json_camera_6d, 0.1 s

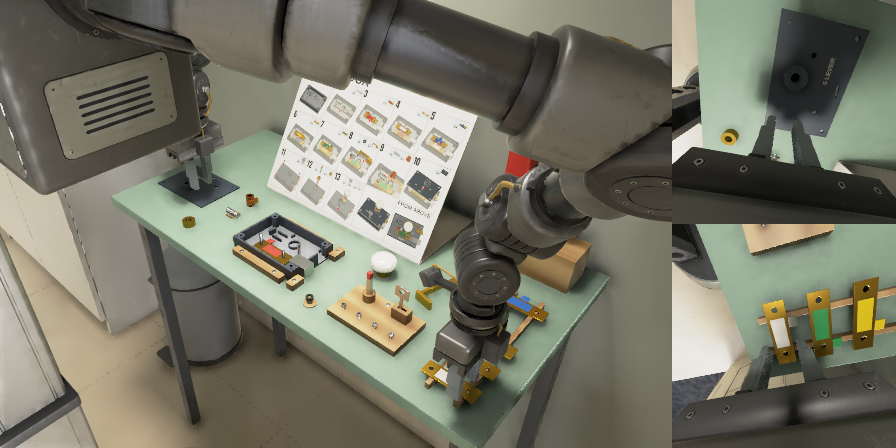R 178 220 784, 0 82 57, 67 -43 61, 35. L -292 -94 1208, 0 82 57, 67 -42 60, 24. Base. Camera 659, 0 -82 -57
{"right": {"position": [0.178, 0.220, 0.784], "rotation": [-0.743, -0.380, 0.551, 0.669, -0.426, 0.609], "gripper": 0.035}, "left": {"position": [-0.292, -0.094, 1.208], "rotation": [-0.739, -0.385, 0.553, 0.674, -0.425, 0.605], "gripper": 0.024}, "base": [0.000, 0.000, 0.000]}

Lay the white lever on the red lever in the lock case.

{"right": {"position": [0.178, 0.223, 0.786], "rotation": [-0.744, -0.380, 0.550, 0.669, -0.426, 0.609], "gripper": 0.035}, "left": {"position": [-0.292, -0.094, 1.208], "rotation": [-0.739, -0.385, 0.553, 0.674, -0.425, 0.605], "gripper": 0.024}, "base": [0.000, 0.000, 0.000]}
